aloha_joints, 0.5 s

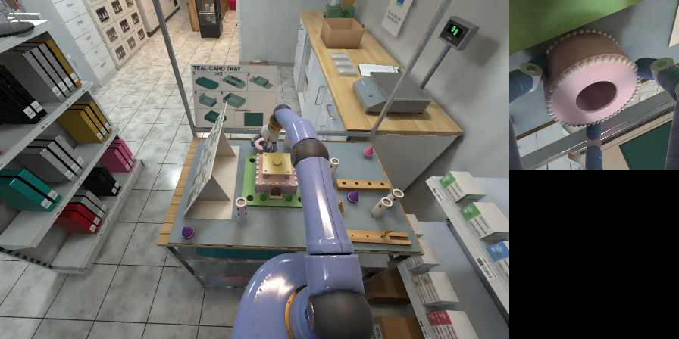R joints -3 72 10 40 7 50 -43, 776 134 52, 29 27 -92, 66 63 40, 88, tips 0 -54 147, 44 25 147, -45 25 146. Torso joints 587. Base. Camera 17 154 757, 64 2 -77, 3 -100 0
[-0.046, 1.259, 0.168, 0.691, 0.124, 0.875, -0.754, 0.62, 0.000, -0.054, 0.147, 0.044, 0.025, 0.147, -0.045, 0.025, 0.146, 0.587, 0.000, 0.000, 0.000]

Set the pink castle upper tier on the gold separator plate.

[-0.033, 1.099, 0.170, 0.780, 0.123, 0.941, -0.731, 0.52, 0.000, -0.039, 0.146, 0.024, 0.012, 0.144, -0.025, 0.013, 0.144, 0.587, 0.000, 0.000, 0.000]
